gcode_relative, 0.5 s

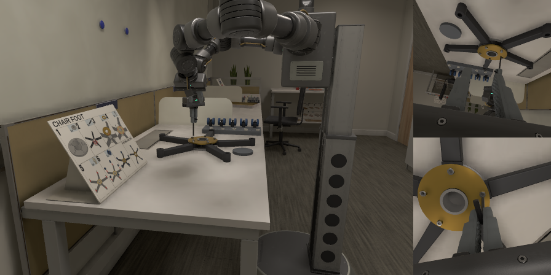R 560 -79 156, -1 1 -100, 61 79 1, 5. L 450 267 306, 0 -71 -71, 100 0 0, 30. Base. Camera 142 1365 429, 23 -94 -24, -97 -24 0

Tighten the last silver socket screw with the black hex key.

T1 G91 G1 X0.2 Y0.3 Z-19.5 A0.0 B0.1 C-0.7 S0.0
